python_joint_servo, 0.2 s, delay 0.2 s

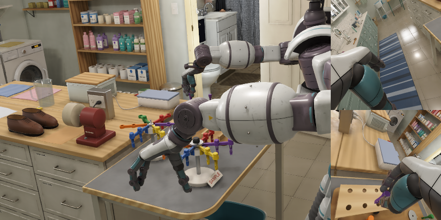R joints 47 64 -38 104 35 -84 72, 680 -516 216, 1 0 -100, 73 -69 0, 11, tips 22 43 153, 34 73 154, 9 76 154. L joints 84 113 -80 123 84 -46 15, 423 601 335, 0 0 -100, -100 0 0, 119, tips 21 14 152, 30 -130 154, 6 -130 154. Torso joints 554. Base. Camera 2 1582 952, 35 -87 -35, -94 -33 -9
right.servo_j([0.820, 1.118, -0.657, 1.809, 0.617, -1.468, 1.249])
right.gripper.move(0.011)
right.move_thumb(0.022, 0.043, 0.153)
right.move_index(0.034, 0.073, 0.154)
right.move_middle(0.009, 0.076, 0.154)
left.servo_j([1.464, 1.971, -1.397, 2.148, 1.459, -0.805, 0.254])
left.gripper.move(0.119)
left.move_thumb(0.021, 0.014, 0.152)
left.move_index(0.030, -0.130, 0.154)
left.move_middle(0.006, -0.130, 0.154)
torso.move(0.554)
base.move(0.000, 0.000, 0.000)

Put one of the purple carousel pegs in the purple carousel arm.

right.servo_j([0.948, 0.895, -0.733, 1.866, 0.496, -1.783, 1.402])
right.gripper.move(0.000)
right.move_thumb(0.023, 0.056, 0.149)
right.move_index(0.033, 0.067, 0.152)
right.move_middle(0.008, 0.069, 0.152)
left.servo_j([1.465, 1.972, -1.398, 2.148, 1.460, -0.803, 0.253])
